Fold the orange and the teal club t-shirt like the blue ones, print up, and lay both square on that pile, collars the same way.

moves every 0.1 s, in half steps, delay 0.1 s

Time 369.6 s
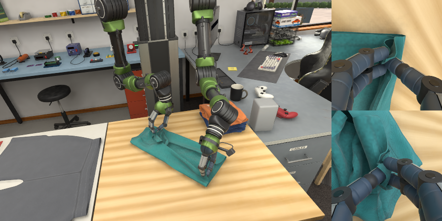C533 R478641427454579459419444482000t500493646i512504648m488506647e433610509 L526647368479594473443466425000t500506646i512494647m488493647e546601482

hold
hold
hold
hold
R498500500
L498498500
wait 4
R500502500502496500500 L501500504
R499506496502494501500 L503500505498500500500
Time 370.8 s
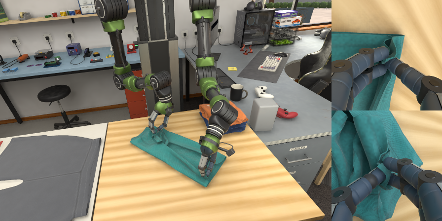C533 R478642427454579459419444482000t500493646i512504648m488506647e433610509 L526647367479594473443466425000t500506646i512494647m488493647e546601482

R500510492504492501500 L506502507497500503500
R500510490504492501500 L506502509
R502510489504492501500 L506502509497500503500
R500510492502492501500
R501508496 L501500506
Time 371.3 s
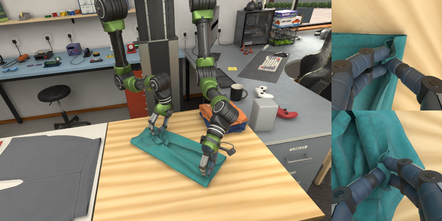C533 R478643426456580459421444476000t500493646i512504648m488506647e434610508 L527648368478593471443464426000t500506646i512494647m488493647e546602484

L501500504498500500500
hold
L500498502
hold
hold
hold
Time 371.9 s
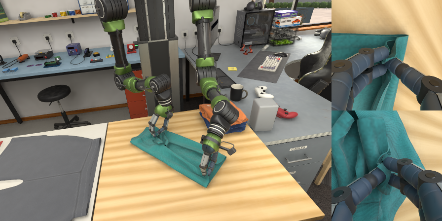C533 R478645425456580459422444474000t500493646i512504648m488506647e434610508 L527648369478593470444463426000t500506646i512494647m488493647e546602485

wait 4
R500498502502500500500t500507497i500494497m500496498 L500498502502500500500t500487493i500509495m500509496
R500498502501498498500t500498498i500503498m500504499 L501498504503500497500t500499497i500499498m500499498
R503496503503498495500t500490499i500511499m500510500 L501496504505500497500t500510499i500490499m500491499
R505496505504498491500t500488500i500513499m500512500 L501498506507500494500t500513500i500488500m500489500
R508498506506498488500t500489500i500512500 L504498507508500492500t500514501i500488501m500489501
R512498509509496486500t500495500i500506500 L507500511514500489500t500507501i500494501m500494501
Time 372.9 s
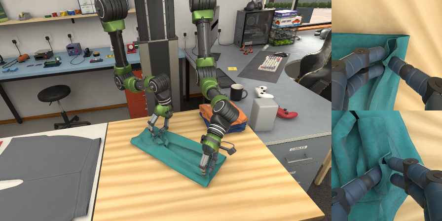C533 R478644425458581459421446473010t500485645i512512647m488513647e434610508 L528648369479594472443465426009t500513645i512487646m488487646e546602484

R517500512512496483500m500502500 L509502514518500488500t500502500i500498500m500498500
R520500514516494480500 L510502518519500485500
R522498515518496479500 L513502520519500485500
R524492517517496477500 L513494522515500486500
R525484521519498477500 L516486523514502489500
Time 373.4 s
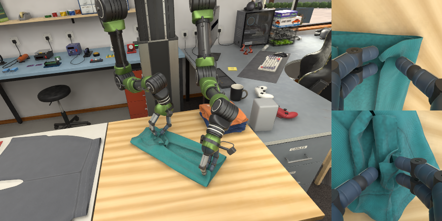C533 R482645427470589466416458466021t500481645i512518647m488518647e434610507 L530649372487598483440479422021t500519645i512482646m488482646e545601482

R521476520517502477500 L512478524512502491500
R517468519516504480500 L510470524511504493500
R508464517512506483500 L503464522507504494500
R502460516509506484500 L501460522505506495500
R493456516505508487500 L497456521505506495500
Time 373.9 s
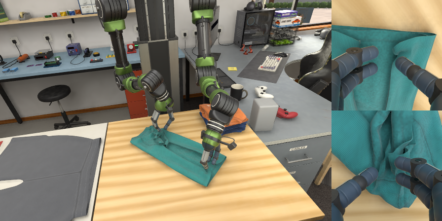C533 R487640431484596477410476463021t500481645i512518647m488518647e435610506 L532644377493599492438489422021t500519645i512481646m488482646e545600481

R489454515501510487500 L495452522503506497500
R484450512499512488500 L492446520503506497500
R484452510498510490500 L492448518502506500500
R485464508499508494500 L493462512
L496480507
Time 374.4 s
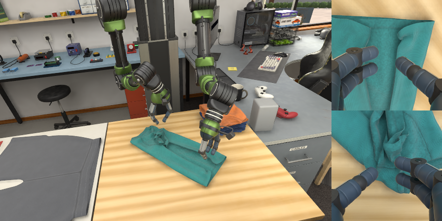C533 R485631434491597479406485469021t500481645i512518647m488518647e434610508 L531635381496600494435493425021t500519645i512481646m488482646e545601481

hold
hold
L500498502
hold
R496500499t500501500i500499500m500499500 L502494508500502498500t500504500i500497500m500496500
R486502493501502498500t500505499i500496499m500496499 L505490519499506496500
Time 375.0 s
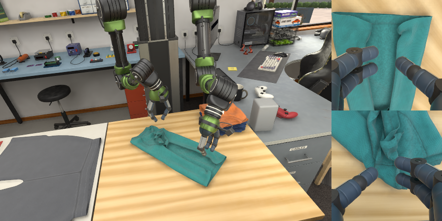C533 R484629434492598479405486471021t500481645i512518647m488518647e434610508 L531632381495600495434493425021t500519645i512481646m488482646e545600481

R476504485503502495500t500503500i500496500m500496500 L510482533497512495500i500497500
R466508479506504492500t500503499i500497499m500497499 L513476548494518493500
R459512475508504492500t500508497i500493498m500493498 L514472562494524491500
R456516469510506491500t500502500i500499500m500498500 L515470573493528489500
R457520467512506491500t500505499i500496499m500496499 L513470581493530487500
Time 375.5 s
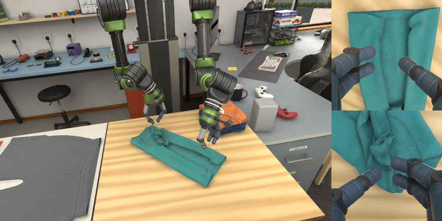C533 R478630430496598483404491472008t500487644i512512645m488512645e435610508 L533629389499600492426494433028t500523645i512478646m488478646e545603486

R462524462512506489500t500496502i500503501m500502501 L508472586491532488500
R470528460516504488500t500497501i500502501m500502501 L500474590491534488500
R478532458517504486500 L493478594491536490500
R486536456517502486500 L489482593491534490500
R491540459517502486500 L488486591492534492500
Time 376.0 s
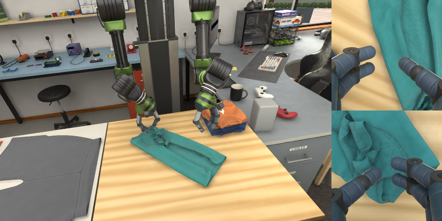C533 R472636422504600494403502475011t500485645i512514646m488513647e436610502 L534623407505599484412497453028t500523645i512478646m488478646e545607499

R494544466514502489500 L487488585492532492500
R497550478 L490490580492528494500
R500554490505500497500 L490494570495524495500
R500554498 L491496560495520497500
R500544500 L493498543497514497500
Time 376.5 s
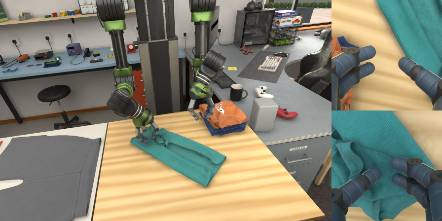C533 R471646417510599502403510476012t500485645i512514646m488513647e437610495 L531621423506597477404499472028t500523645i512478646m488478646e545610514

hold
R499512502
L499500504500502500500
R499500502
hold
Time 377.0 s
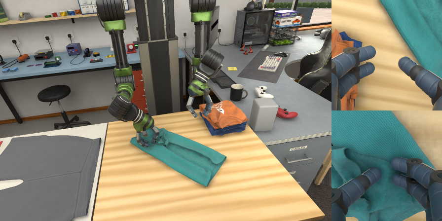C533 R471651417510599502403510476012t500485645i512514646m488513647e437610496 L531621427506597476403500477028t500523645i512478646m488478646e545610519

L500498502
R500498502t500495501i500505500m500505500
R505498503t500485501i500513500m500514500
R509498502t500482500i500516500m500516500
R511498504t500488500
R511498504m500507500
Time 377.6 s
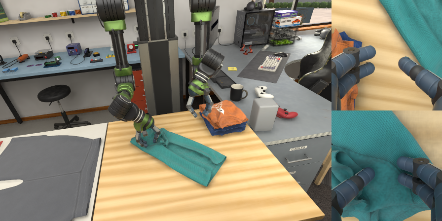C533 R471650417510599502403510476033t500473646i512523647m488524647e437610496 L531621427506597476403500477028t500523645i512478646m488478646e545610519

R512498506
R513498505
R513498505
R512498506
R507498504
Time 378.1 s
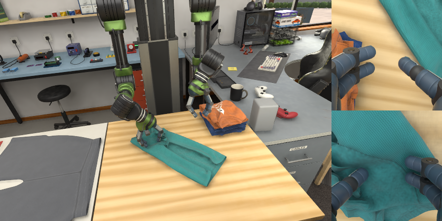C533 R474650417510599502403510476045t500468646i512530647m488530647e437610496 L531621427506597476403500477028t500523645i512478646m488478646e545610519

R505498503
hold
hold
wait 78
R503498503t500496500i500504500m500504500
R507498503t500488500i500513500m500512500
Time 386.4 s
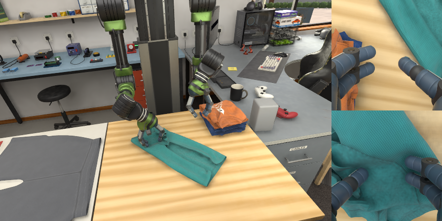C533 R475650418510599502403510476045t500468646i512530647m488530647e437610496 L531621427506597476403500477028t500523645i512478646m488478646e545610519

R509498504t500480500i500520500m500520500
R511498504500500498500t500477500i500522500m500522500
R509498504t500485500i500515500
R509498504t500493499
R509498504t500497499i500504499
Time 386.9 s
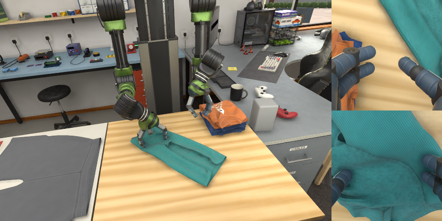C533 R477650418510599502404511476090t500446646i512552647m488553647e437610496 L531621427506597476403500477028t500523645i512478646m488478646e545610519

R512500506
R512500506500500498500i500501500
R512498506
R509498504501500498500
R509498504
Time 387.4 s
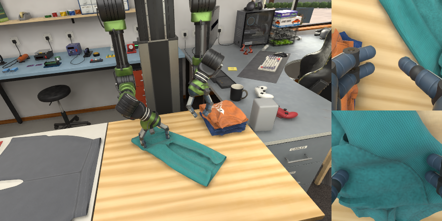C533 R479650419511599502404511476096t500443645i512556647m488556647e438610497 L531621427506597476403500477028t500523645i512478646m488478646e545610519

R509498504
R511498504
hold
hold
Rt500500501
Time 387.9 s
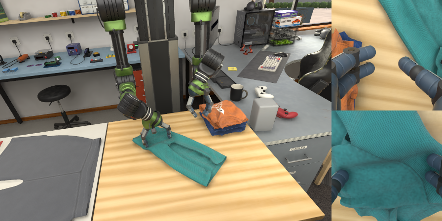C533 R481650419512599503404512476096t500443645i512556647m488556647e438610496 L531621427506597476403500477028t500523645i512478646m488478646e545610519

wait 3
Rt500502500i500498500m500498500
Rt500506500i500495500m500495500
R500488502500502500500t500510500i500492501m500492501
R500468502498504500500
R500452502499506502500i500495500m500495500
R501444504499508504500i500496499m500496499
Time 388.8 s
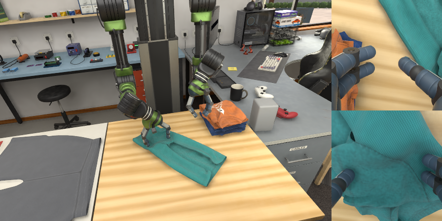C533 R481648419512599503403512477081t500452646i512550647m488550647e438610496 L531621427506597476403500477028t500523645i512478646m488478646e545610519

R497444503499510506500t500490499i500507499m500507499
R490446502499514506500
R490462500
hold
R496492501
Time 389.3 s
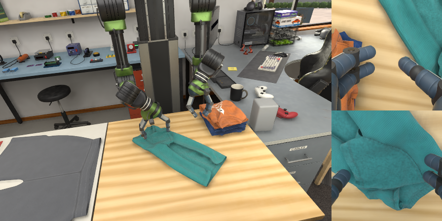C533 R480637419508600501402509484093t500444645i512554647m488554647e438610496 L531621427506597476403500477028t500523645i512478646m488478646e545610519

hold
hold
R484482502502510501500t500506500i500494500m500494500
R467466501502522501500t500513500i500488500m500488500
R452458499505530503500i500488500m500488500
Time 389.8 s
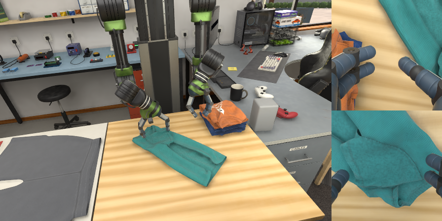C533 R479636419508600501401508486093t500444645i512554646m488554646e438610495 L531621427506597476403500477028t500523645i512478646m488478646e545610519

R446462498505532503500t500512500i500488500m500488500
R446472496507530504500t500512500i500488500m500488500
R446480496507530504500t500512500i500488500m500488500
R449488500507528504500t500512500i500488500m500488500
R451494503507528504500t500512500i500488500m500488500
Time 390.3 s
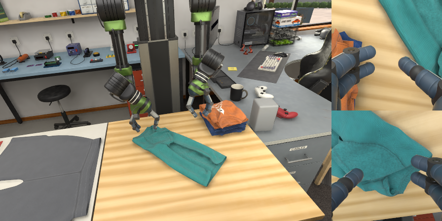C533 R469629418507600504400506507055t500464645i512536647m488536647e437610496 L531621427506597476403500477028t500523645i512478646m488478646e545610519

R454500507507526504500t500501500i500499500m500499500
R457502510509526504500t500505499i500496499m500496499
R460506511509524504500t500503500i500497500m500497500
R460508513509522502500t500505500i500495500m500495500
R464510512509520502500i500496500m500496500
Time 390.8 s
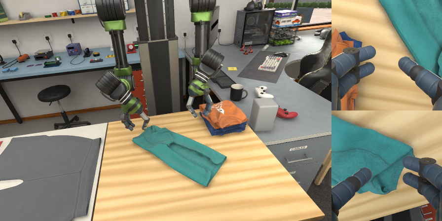C533 R459629419505599509403503526036t500474645i512527646m488526646e436610498 L531621427506597476403500477028t500523645i512478646m488478646e545610519

R468510512507518503500t500503500i500498500m500498500
R478508509t500509498i500494499m500494499
R487504507502506501500t500502500i500498500m500498500
Rt500498500
R500500502t500496501i500501501m500501501
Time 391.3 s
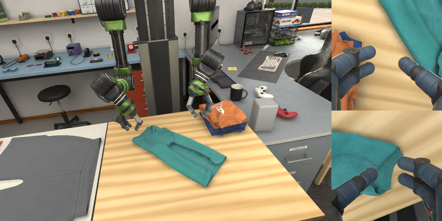C533 R453631421505599513407500537023t500481644i512521646m488521646e435610500 L531621427506597476403500477028t500523645i512478646m488478646e545610519

hold
Rm500501500
hold
Rt500496500i500504500m500504500 L499498502t500505500i500495500m500495500
R499500502 L491498506500504500500
R497500505t500496500m500504500 L482500510498508500500
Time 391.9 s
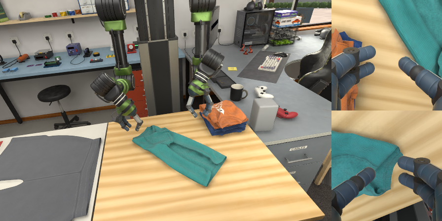C533 R453631421505599513407500537029t500477645i512522647m488522647e435610500 L531621427506597476403500477030t500524645i512477646m488477646e545610519

R497502507500502498500m500502500 L473500515498514499500
R496502509 L463500519498516499500
R496504509 L456500523498520499500
R496504509498502499500 L451502526498522499500
R496506509 L447502527498526500500
